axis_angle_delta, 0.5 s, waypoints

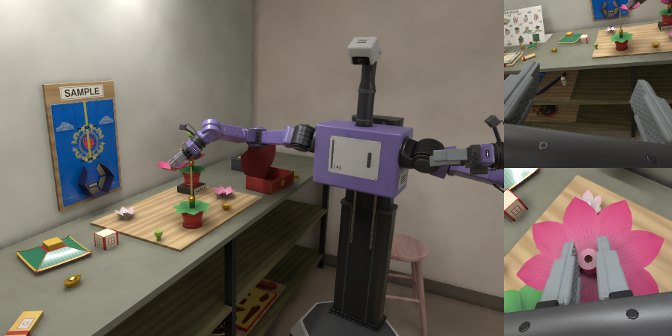R 455 -635 1026, 60 -48 -64, -63 -78 0, 20. L 427 335 1200, 29 -94 -15, -91 -23 -35, 94. Camera 1512 511 1446, -78 -56 -27, -58 81 2

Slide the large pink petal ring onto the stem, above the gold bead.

right position: 3.4 10.9 6.8; rotation: -0.01 0.04 1.00 5.6; gripper: 1.7
left position: 0.0 0.0 0.0
